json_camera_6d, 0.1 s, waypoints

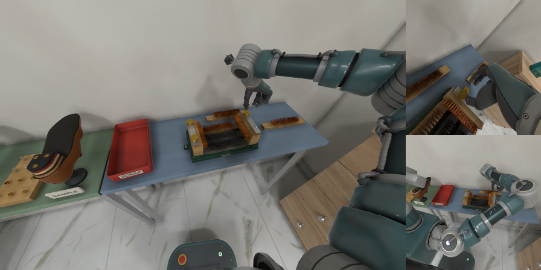R 207 -127 577, 0 66 75, 87 -37 33, 35, tips 15 22 124, 24 72 125, 7 72 125, -10 40 66, -21 39 59. Base. Camera 1299, 0 -66 -75
{"arm": {"position": [0.207, -0.127, 0.577], "rotation": [-0.494, -0.656, 0.571, 0.869, -0.371, 0.327], "gripper": 0.035, "thumb": [0.015, 0.022, 0.124], "index": [0.024, 0.072, 0.125], "middle": [0.007, 0.072, 0.125], "ring": [-0.010, 0.040, 0.066], "little": [-0.021, 0.039, 0.059]}, "base": [0.000, 0.000, 0.000]}

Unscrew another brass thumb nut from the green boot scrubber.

{"arm": {"position": [0.196, -0.110, 0.596], "rotation": [-0.169, -0.740, 0.651, 0.986, -0.127, 0.111], "gripper": 0.036, "thumb": [0.015, 0.021, 0.124], "index": [0.024, 0.072, 0.126], "middle": [0.006, 0.072, 0.126], "ring": [-0.010, 0.040, 0.066], "little": [-0.021, 0.039, 0.060]}, "base": [0.000, 0.000, 0.000]}
